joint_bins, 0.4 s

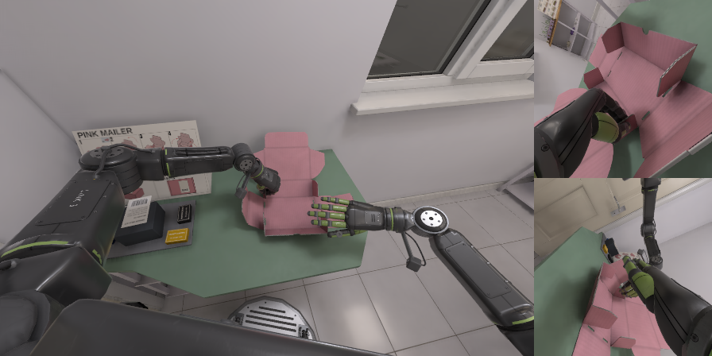R joints 9 52 -21 109 114 -58 -100, 393 -152 899, 38 51 -77, -26 86 44, 29, tips 55 104 74, 27 143 97, 4 153 102, -17 144 98, -40 123 85. L joints 76 33 -96 90 79 -48 -35, 511 79 845, 25 21 -94, -4 98 21, 0, tips 16 -40 123, 18 -54 125, 4 -51 125, -12 -48 120, -27 -51 110. Torso joints 438. Base. Head 9 49. Camera 100 11 1405, 65 10 -75, 15 -99 0

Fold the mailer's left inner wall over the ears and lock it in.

129 127 127 129 126 129 130 78 128 128 128 128 128 128 128 128 128 128 128 128 128 128 128 126 136 126 142 114 132 138 1 128 128 128 128 128 128 128 128 128 128 128 128 128 128 128 128 128 128 128 128 128
